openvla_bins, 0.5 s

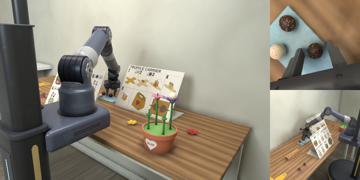R -182 33 1536, -17 80 58, 92 -8 38, 46. Base. Camera 475, 2 -96 -27

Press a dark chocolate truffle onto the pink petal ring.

128 129 128 128 128 126 52 128 128 128
